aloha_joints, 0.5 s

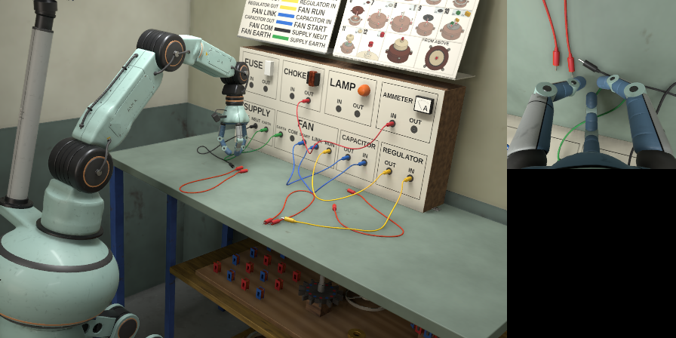R joints -10 27 74 -12 74 -52, 541 50 48, -8 -18 -98, 40 89 -19, 20, tips 0 -18 147, 15 9 147, -15 9 147. Torso joints 101. Base. Camera -693 -1259 630, 67 66 -34, 72 -69 7
[-0.173, 0.466, 1.283, -0.206, 1.292, -0.906, 0.14, 0.000, -0.018, 0.147, 0.015, 0.009, 0.147, -0.015, 0.009, 0.147, 0.101, 0.000, 0.000, 0.000]

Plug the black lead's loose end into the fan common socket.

[-0.166, 0.429, 1.412, -0.214, 1.198, -0.908, 0.14, 0.000, -0.018, 0.147, 0.015, 0.009, 0.147, -0.015, 0.009, 0.147, 0.101, 0.000, 0.000, 0.000]
